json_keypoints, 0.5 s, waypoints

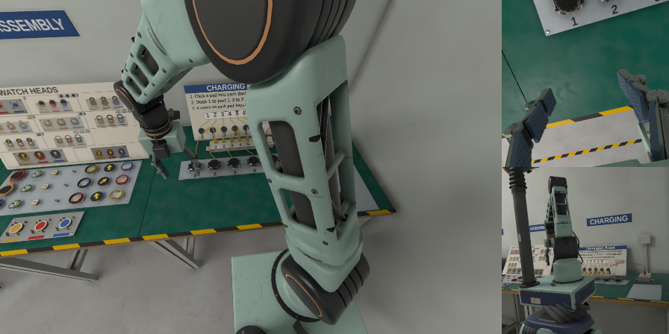R 370 315 163, 1 0 -100, 0 -100 0, 90. Base. Camera -6 127 651, 60 -7 -79, -11 -99 0
{"arm": {"points": [369.2, 314.5, 283.0, 369.8, 369.4, 163.0, 370.0, 259.6, 163.0]}, "base": [0.0, 0.0, 0.000]}

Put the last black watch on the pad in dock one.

{"done": true}
